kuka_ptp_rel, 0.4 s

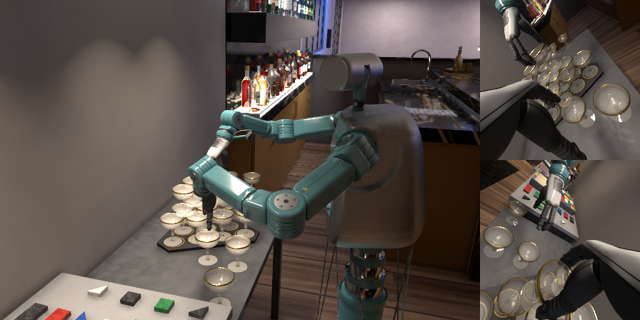R joints 82 10 -60 76 71 -74 -9, 560 45 262, -1 0 -100, 40 92 0, 80, tips 16 0 125, 21 94 126, 4 95 126. L joints 61 59 -46 97 95 -72 -40, 505 281 207, 0 1 -100, -38 92 1, 96, tips 15 9 124, 21 -103 125, 4 -103 125. Torso joints 269. Base. Camera 81 1377 783, 27 -91 -31, -96 -28 1

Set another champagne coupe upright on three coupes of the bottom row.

R: PTP_REL {A1 -0.56, A2 -3.68, A3 -0.60, A4 -8.76, A5 0.13, A6 2.76, A7 -6.24}
R: GRIP(65.5)
L: PTP_REL {A1 -6.88, A2 7.93, A3 1.21, A4 -6.57, A5 12.42, A6 -5.71, A7 -29.22}
L: GRIP(95.7)
SET_torso({t1 1.7})
